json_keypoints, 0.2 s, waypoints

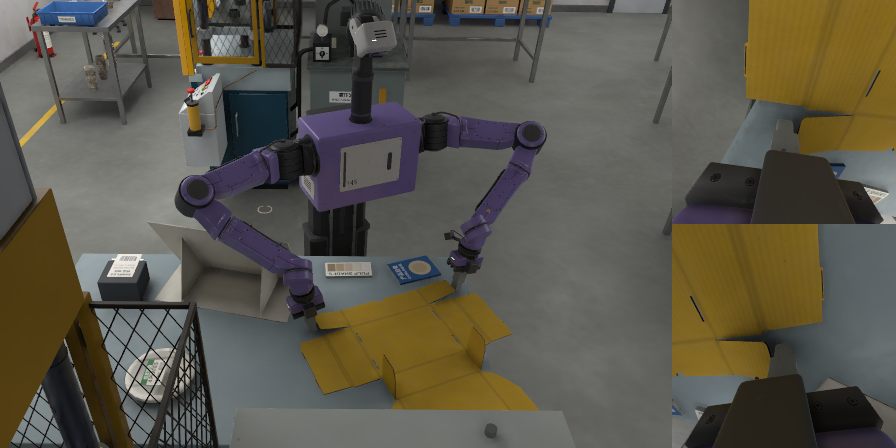R 344 -276 843, 1 18 -98, -2 -98 -18, 0. L 350 210 843, -1 -17 -98, -2 -98 17, 0. Base. Camera 1502 -722 2047, -75 34 -56, 40 92 1
{"right": {"points": [343.0, -297.2, 961.4, 344.1, -266.1, 845.1, 343.7, -285.8, 841.6]}, "left": {"points": [351.4, 230.5, 960.7, 349.7, 200.0, 844.2, 350.0, 219.7, 840.8]}, "base": [0.0, 0.0, 0.000]}

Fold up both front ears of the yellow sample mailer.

{"right": {"points": [344.0, -294.2, 957.3, 345.1, -263.2, 841.0, 344.7, -282.8, 837.4]}, "left": {"points": [352.4, 226.5, 955.6, 350.8, 195.8, 839.2, 351.1, 215.9, 835.7]}}
